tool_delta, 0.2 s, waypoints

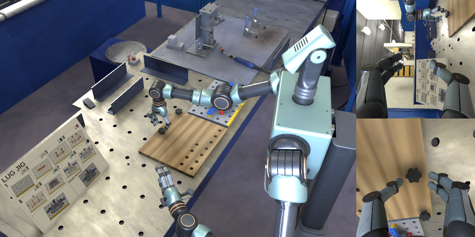R -125 1217 1293, 0 100 0, -76 0 65, 52, tips 0 -35 145, 12 34 146, -12 34 147. L -97 1027 817, -40 -2 92, -5 100 0, 55, tips 0 37 145, 12 -35 146, -12 -35 146. Base. Camera 1283, -2 67 74, 100 3 0

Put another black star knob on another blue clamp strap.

R500501504500501500501t500500500i500500500m500499500 L501500500500500500501i500500500m500500500 B500500500
